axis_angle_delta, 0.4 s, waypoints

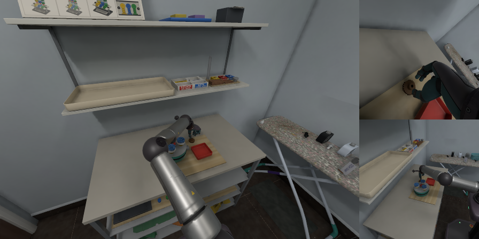R 700 -234 66, 0 0 -100, 45 -89 0, 29, tips 15 25 125, 23 69 126, 6 69 125, -10 41 66, -21 39 59. Base. Camera 26 123 740, 77 -29 -57, -35 -94 0

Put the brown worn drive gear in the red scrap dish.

position: 0.0 0.4 -3.1; rotation: -0.63 0.24 0.74 0.4; gripper: 3.0; thumb: 0.0 0.0 0.0; index: 0.0 0.0 0.0; middle: 0.0 0.0 0.0; ring: 0.0 0.0 0.0; little: 0.0 0.0 0.0
